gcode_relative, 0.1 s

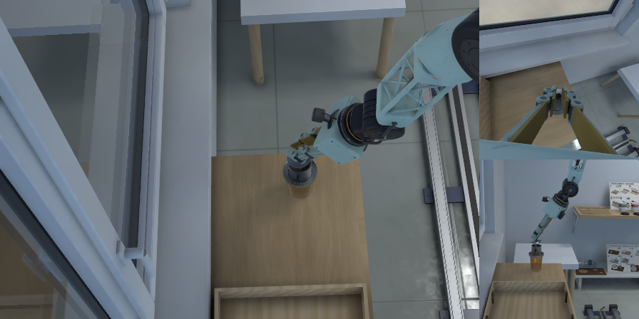R 618 -551 208, 50 -23 -84, -42 -91 0, 14. Camera 646 343 1870, 6 -46 -88, -100 1 -7

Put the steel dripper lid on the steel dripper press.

G91 G1 X-0.9 Y0.4 Z-1.5 A0.2 B0.2 C0.0 S7.0
